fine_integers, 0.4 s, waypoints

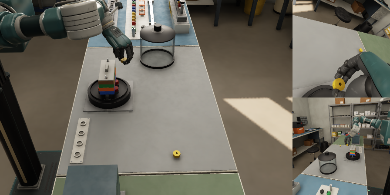R 462 -19 174, 1 1 -100, 77 -64 0, 16, tips 16 31 124, 24 63 126, 6 62 125, -10 41 58, -22 41 53. Base. Camera 537 -1034 832, 1 76 -65, 100 -2 0
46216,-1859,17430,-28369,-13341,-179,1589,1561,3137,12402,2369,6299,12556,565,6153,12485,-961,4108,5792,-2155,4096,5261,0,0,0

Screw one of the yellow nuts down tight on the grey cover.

40099,-8815,18314,-28394,-13325,-5,105,1713,4983,11766,2194,5225,12230,598,5198,12102,-1043,4287,5582,-2154,4193,5076,1,4,2
